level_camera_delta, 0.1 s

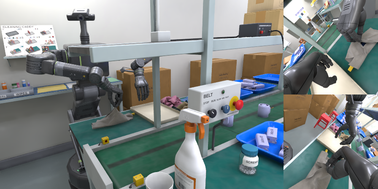R -167 361 1090, 1 100 1, 85 -2 53, 0, tips 15 35 123, 23 46 124, 5 43 123, -10 43 56, -22 42 51. L -30 349 1172, 0 100 -1, -19 1 98, 35, tips 15 -22 124, 21 -72 125, 4 -72 125, -13 -73 122, -28 -74 109. Base. Camera 461, -1 27 96, 100 5 0

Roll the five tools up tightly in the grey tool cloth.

R509491484500503500500t501513495i498493497m500496497r500500500l501499501 Lt500500501i500500500m500500500r500500500l500500500 B500500500
